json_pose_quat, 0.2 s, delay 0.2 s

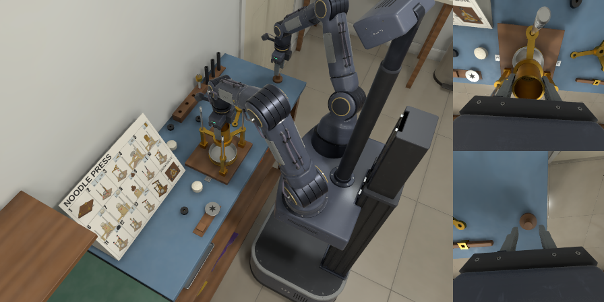R 420 -438 867, 0 0 -100, 0 -100 0, 44. L 428 79 970, 0 0 -100, 0 -100 0, 56. Base. Camera -28 857 2077, 29 -51 -81, -87 -48 -1
{"right": {"position": [0.420, -0.438, 0.867], "rotation": [0.001, 1.000, 0.000, -0.001], "gripper": 0.044}, "left": {"position": [0.428, 0.079, 0.970], "rotation": [0.000, 1.000, 0.002, -0.001], "gripper": 0.056}, "base": [0.000, 0.000, 0.000]}

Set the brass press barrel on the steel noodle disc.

{"left": {"position": [0.428, 0.080, 0.969], "rotation": [0.000, 1.000, 0.002, -0.002], "gripper": 0.074}}
